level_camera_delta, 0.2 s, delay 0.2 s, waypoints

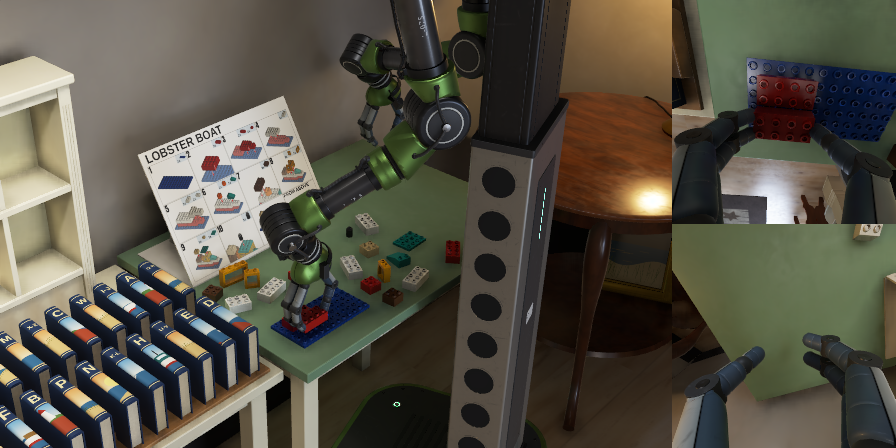R 120 1091 2244, 0 100 0, -85 0 -53, 42, tips 0 -30 146, 12 29 147, -12 29 147. L -41 1182 1629, 0 100 -1, 68 1 73, 57, tips 0 36 145, 12 -38 146, -12 -38 147. Base. Camera 1967, 0 51 86, 100 -1 0

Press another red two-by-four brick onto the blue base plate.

R500500501500500499501t500500500i500500500m500500500 L498508501500500501486t500468490i500528494m500528494 B500500500
